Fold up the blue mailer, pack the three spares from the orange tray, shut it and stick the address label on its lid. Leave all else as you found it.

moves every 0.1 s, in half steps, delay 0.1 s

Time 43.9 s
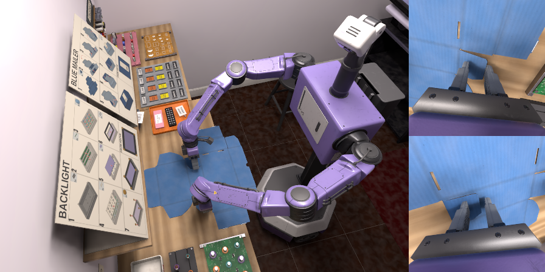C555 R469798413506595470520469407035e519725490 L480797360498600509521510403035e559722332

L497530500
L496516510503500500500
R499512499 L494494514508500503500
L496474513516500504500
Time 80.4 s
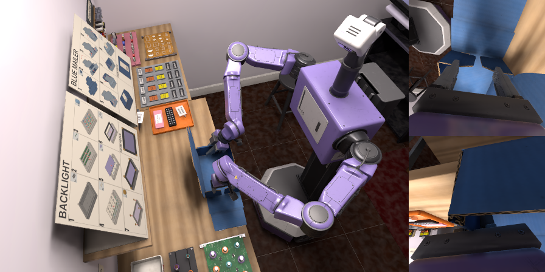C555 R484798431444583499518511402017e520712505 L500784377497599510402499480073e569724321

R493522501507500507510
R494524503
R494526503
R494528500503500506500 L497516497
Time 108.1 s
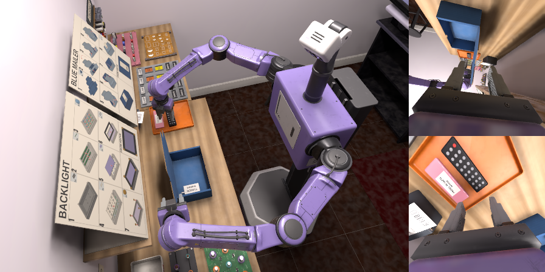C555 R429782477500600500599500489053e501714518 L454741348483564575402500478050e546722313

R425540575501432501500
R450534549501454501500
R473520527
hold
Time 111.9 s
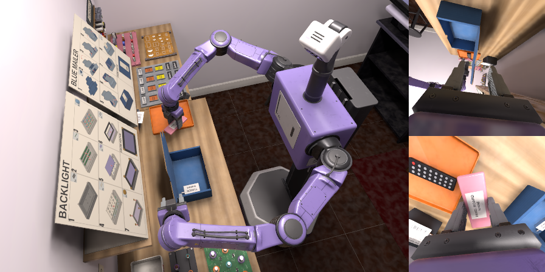C555 R451776451499600500567501426047e502703516 L454741348483564575402500478050e546722313

R548496350499552499500e473474394
R535498343499544499500e475480378
R530498340499542499500e480488370
R527500340499540501500e487494363
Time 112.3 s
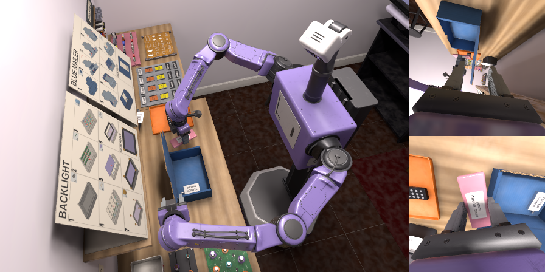C555 R457775430500600501547501412047e498699497 L454741348483564575402500478050e546722313

R525506344499540501500e496504360
R521534360499534501500e500524370
R517568384497528500500e500544387
R508602424497518500500e497562418
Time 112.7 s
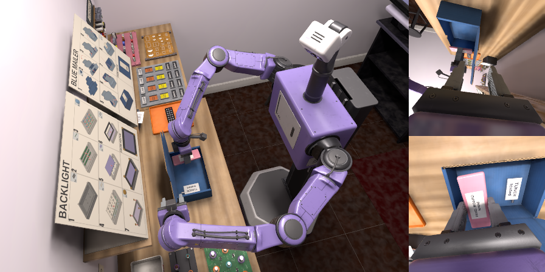C555 R461778406500600501527501404047e497701476 L454741347483564575402500478050e546722313

R500620460e494570446
R494610486e494564469
R493586499e496548482
R494552500e497532492
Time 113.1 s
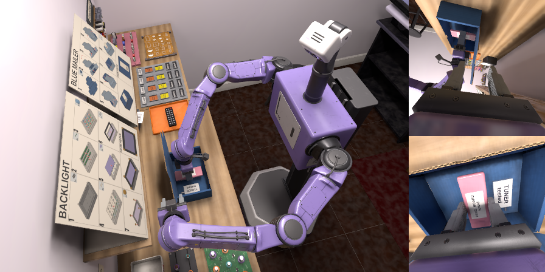C555 R461795398501600500521500402047e497711468 L454741348483564575402500478050e546722313

R497526500500500503510
R499510501501500501505
hold
hold
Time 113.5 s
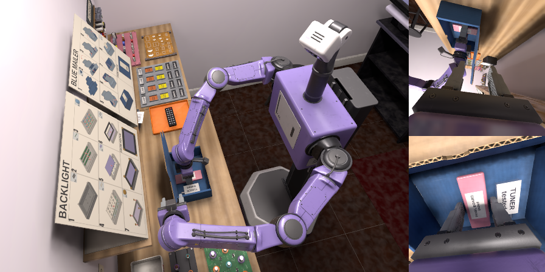C555 R461800398500600500521500402052e497713467 L454741348483564575402500478050e546722313

hold
R500500500
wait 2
R504446501
R508394508500498500500e504436527
R506362537500490500500e503418559
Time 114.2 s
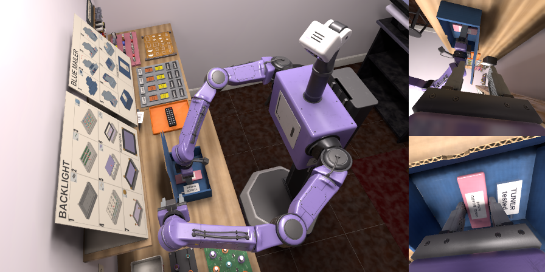C555 R461794399500600501522501402052e497709469 L454741347483564575402500478050e546722313

R501370572500482500500e503424591
R490410615499472499500e500446619
R480452644499464499503e503470639
R475482664501458499500e507494648
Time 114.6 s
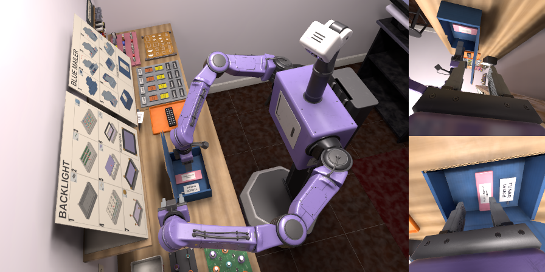C555 R461778410499600500532500405052e497699486 L454741347483564575402500478050e546722313

R472494673501454499500
R472500675501454499500
R469502673501452499500e533522634
R465508657501444499500e533532615
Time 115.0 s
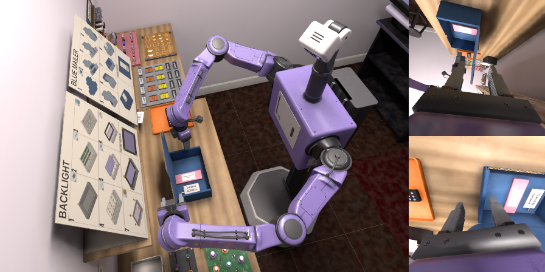C555 R455776441499600500557500418055e500701509 L454741348483564575402500478050e546722313

R459512643501432499500e528540593
R453518626501420499500e524542572
R449522616501414501500e520542557
R446524610501412501500e518538544
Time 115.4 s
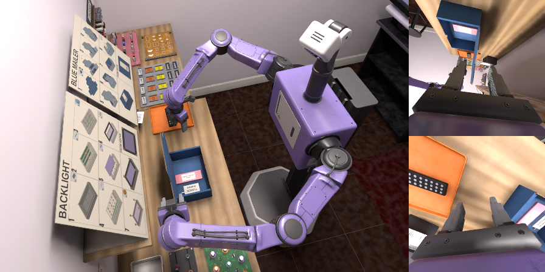C555 R448779462500600499585500447055e504707523 L454741348483564575402500478050e546722313

R446524607501412501500e516536535
R445524606501410501500e511540528
R446524602501412501500
R450532595501420501500
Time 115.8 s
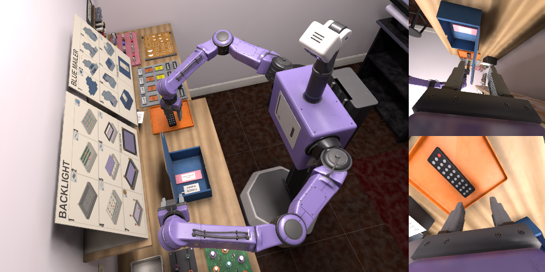C555 R439783479500600499600500494055e506713528 L454741348483564575402500478050e546722313

R458538582501432501500
R472532557500454500500
hold
hold
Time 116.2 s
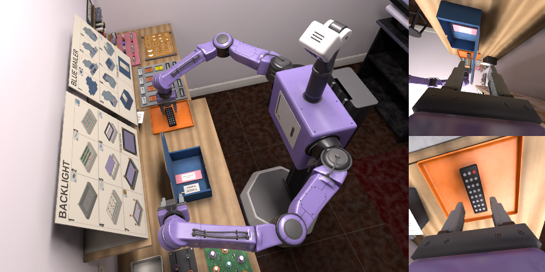C555 R433788490500600499597500525055e507717529 L454741348483564575402500478050e546722313

hold
hold
hold
R500524500501500501500
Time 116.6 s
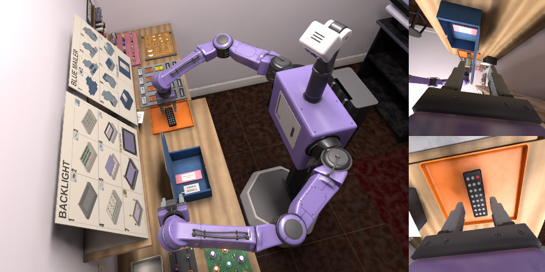C555 R433788490500600499597500526055e507717529 L454741348483564575402500478050e546722313

R501546499501498501500
R501560499
R500556500
R500542500500500500500
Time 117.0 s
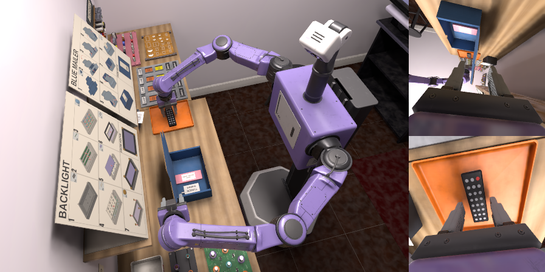C555 R433796490500600500596500526055e506720528 L454741348483564575402500478050e546722313

R500528500
R500514500
R500508500500500500479
hold
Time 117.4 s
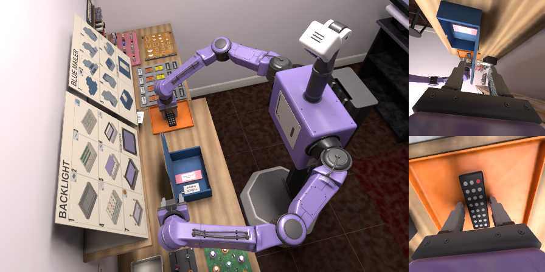C555 R433799490500600500596500526047e505721527 L454741348483564575402500478050e546722313

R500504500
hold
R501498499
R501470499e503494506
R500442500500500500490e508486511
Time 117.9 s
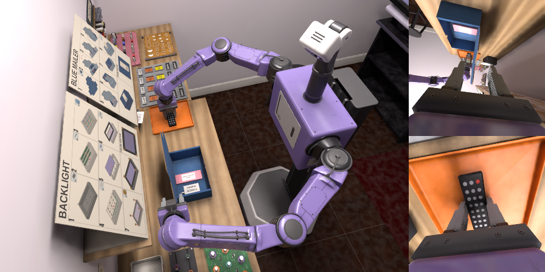C555 R433798490500600500596500526041e505721527 L454741348483564575402500478050e546722313

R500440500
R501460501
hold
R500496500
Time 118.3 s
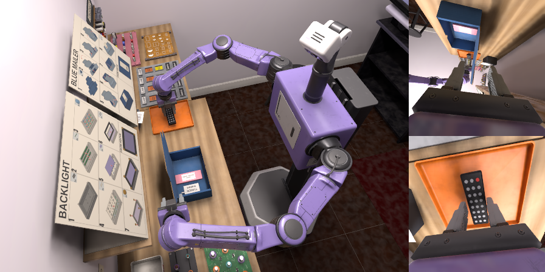C555 R434791490500600500596500526042e506719528 L454741348483564575402500478050e546722313

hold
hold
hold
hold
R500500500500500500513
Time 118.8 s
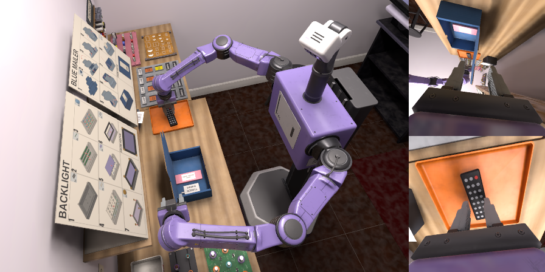C555 R433791490500600500596500526031e506719528 L454741348483564575402500478050e546722313

R500506500500496500500
R500510500500492500510
R501514501500490500500
R501518501500490500500
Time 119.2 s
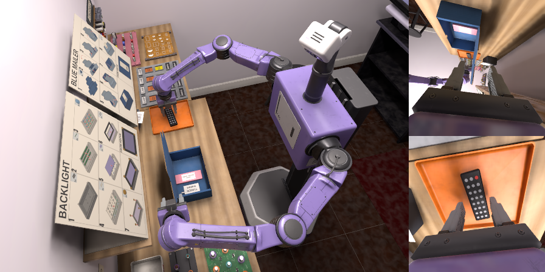C555 R433792490500600500596500529054e506719528 L454741348483564575402500478050e546722313

R501528501500492500500
R501538501
R500536500
R499528501
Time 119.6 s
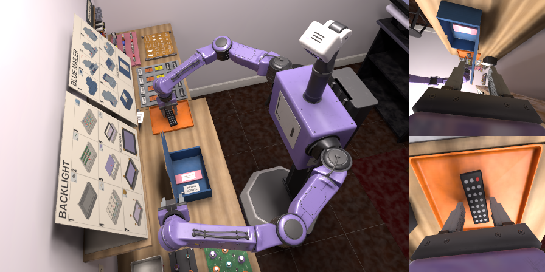C555 R434797490500600500595500533054e506721528 L454741348483564575402500478050e546722313

R500516500
R500510500500500500476
hold
R500504500
